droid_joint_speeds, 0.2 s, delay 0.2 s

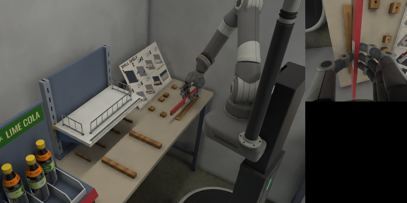R joints 56 38 25 127 -41 9 -8, 477 -224 105, 26 2 -96, 96 10 26, 8, tips 0 -18 176, 30 14 178, 0 14 178, -30 14 177. Torso joints 835. Base. Camera -325 1101 1159, 51 -63 -59, -76 -65 3

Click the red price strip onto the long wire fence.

[-0.73, -0.40, -0.12, 0.18, 0.23, 0.35, 0.60, 1.00, 0.000, 0.000, 0.000, 0.000, 0.000, 0.000, 0.000, 0.000, 0.000, 0.000, 0.000, 0.000, 0.000, 0.000, 0.000, 0.00]
